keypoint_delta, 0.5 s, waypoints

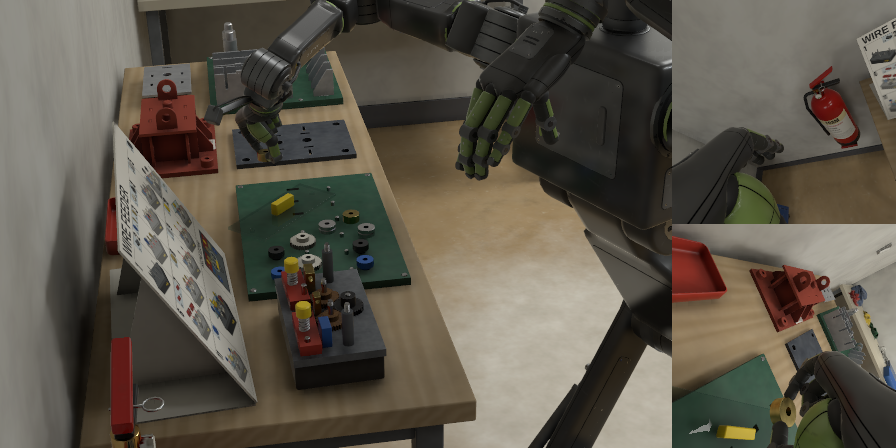R -152 786 1718, 25 96 13, -52 2 85, 14, tips 17 27 106, 17 66 108, 6 45 63, -10 43 56, -22 42 51. L 168 487 1068, 0 100 0, 85 0 53, 96, tips 15 12 123, 21 -106 124, 4 -106 125, -13 -107 122, -28 -104 102. Base. Camera 1766, -2 47 88, 100 4 0

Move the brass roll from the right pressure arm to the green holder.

R482563581494501487522500469t500504498i501494497m500500500r500499500l500500500 L500500500499500501499500501 B500500500
